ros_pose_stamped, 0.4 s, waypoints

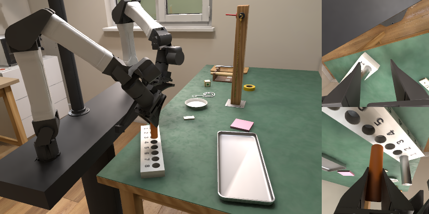R 324 -70 885, 27 56 -78, -90 44 0, 24. L 222 146 902, -11 -38 -92, 38 84 -40, 55. Camera 625 -787 1300, -32 85 -41, 94 33 -5
right_pose: {position: {x: 0.3241, y: -0.0697, z: 0.8848}, orientation: {x: -0.499, y: 0.802, z: 0.176, w: 0.279}}
right_gripper: {position: 0.0242}
left_pose: {position: {x: 0.2220, y: 0.1458, z: 0.9023}, orientation: {x: -0.202, y: -0.958, z: 0.204, w: 0.015}}
left_gripper: {position: 0.0550}

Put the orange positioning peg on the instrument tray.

right_pose: {position: {x: 0.4596, y: -0.1210, z: 0.8889}, orientation: {x: -0.361, y: 0.873, z: 0.125, w: 0.304}}
right_gripper: {position: 0.0142}
left_pose: {position: {x: 0.2222, y: 0.1457, z: 0.9025}, orientation: {x: -0.201, y: -0.958, z: 0.204, w: 0.015}}
